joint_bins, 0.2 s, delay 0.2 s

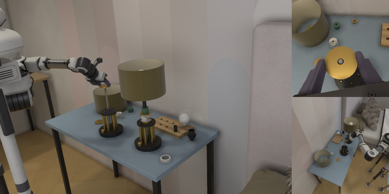R joints -69 100 84 131 -56 -83 94, 746 68 310, 66 24 -71, 35 -94 0, 53. Torso joints 670. Base. Camera -189 -1216 802, 65 67 -35, 69 -72 -8

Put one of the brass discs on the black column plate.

129 120 146 130 147 132 120 100 129 128 128 128
